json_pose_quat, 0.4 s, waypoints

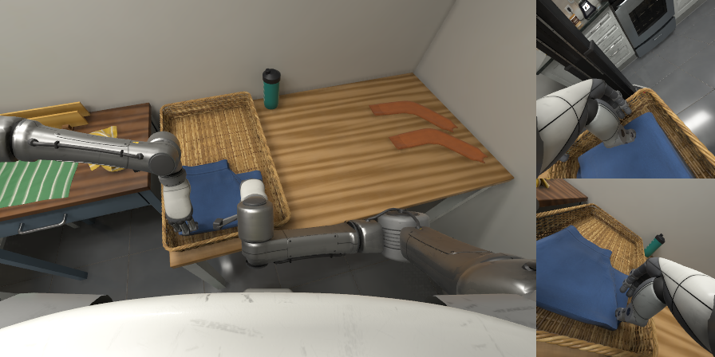R 436 58 897, 10 2 -99, 99 9 11, 30, tips 15 27 134, 25 74 135, 6 74 135, -11 74 131. L 385 248 898, 10 2 -99, 97 21 11, 30, tips 15 -28 134, 25 -74 135, 7 -74 135, -11 -74 132. Base. Head 0 58. Camera 124 2 1546, 53 0 -85, 0 -100 0
{"right": {"position": [0.436, 0.058, 0.897], "rotation": [0.031, 0.675, 0.736, 0.043], "gripper": 0.030, "thumb": [0.015, 0.027, 0.134], "index": [0.025, 0.074, 0.135], "middle": [0.006, 0.074, 0.135], "ring": [-0.011, 0.074, 0.131]}, "left": {"position": [0.385, 0.248, 0.898], "rotation": [0.035, 0.629, 0.776, 0.039], "gripper": 0.030, "thumb": [0.015, -0.028, 0.134], "index": [0.025, -0.074, 0.135], "middle": [0.007, -0.074, 0.135], "ring": [-0.011, -0.074, 0.132]}, "base": [0.000, 0.000, 0.000], "head": [0.002, 1.014]}

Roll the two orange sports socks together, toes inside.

{"right": {"position": [0.464, 0.064, 0.973], "rotation": [0.032, 0.674, 0.736, 0.043], "thumb": [0.014, 0.028, 0.134], "index": [0.025, 0.075, 0.135], "middle": [0.007, 0.074, 0.135]}, "left": {"position": [0.414, 0.254, 0.973], "rotation": [0.034, 0.629, 0.776, 0.038], "thumb": [0.015, -0.027, 0.134], "index": [0.024, -0.074, 0.135]}}
